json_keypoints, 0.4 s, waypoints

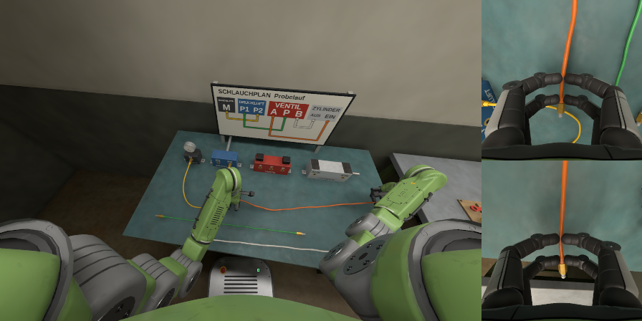R 388 -643 53, 6 -10 -99, 100 8 5, 1, tips 19 -10 131, 18 7 132, -18 10 130, -18 -10 130. L 403 25 52, 13 -7 -99, -98 17 -14, 1, tips 19 10 131, 18 -7 131, -18 -10 130, -18 10 130. Base. Head 0 54. Camera 106 -3 777, 59 0 -81, 0 -100 0
{"right": {"points": [381.2, -631.7, 172.3, 378.1, -644.0, 52.5, 398.7, -642.4, 53.6], "thumb": [18.9, -9.6, 131.2], "index": [18.4, 7.0, 131.5], "middle": [-18.4, 10.3, 129.9], "ring": [-18.4, -10.2, 129.8]}, "left": {"points": [387.0, 32.5, 171.0, 392.4, 26.4, 50.8, 413.1, 22.8, 53.8], "thumb": [18.7, 10.3, 131.2], "index": [18.4, -6.9, 131.4], "middle": [-18.4, -10.0, 130.3], "ring": [-18.4, 10.2, 130.3]}, "base": [0.0, 0.0, 0.000], "head": [0.001, 0.942]}

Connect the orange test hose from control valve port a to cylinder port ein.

{"right": {"points": [378.7, -602.3, 205.3, 388.3, -630.9, 88.7, 407.5, -625.7, 90.8], "thumb": [18.8, -0.3, 125.0], "index": [18.4, -7.6, 122.1], "middle": [-18.4, -1.2, 123.1], "ring": [-18.4, 1.6, 123.4]}, "left": {"points": [400.3, 23.6, 201.8, 429.2, 8.6, 85.9, 446.6, 1.8, 92.8], "thumb": [18.7, 4.0, 127.5], "index": [18.4, 1.3, 126.2], "middle": [-18.4, -3.0, 126.5], "ring": [-18.4, 4.1, 127.0]}, "base": [0.2, -0.1, 0.000], "head": [-0.001, 0.941]}
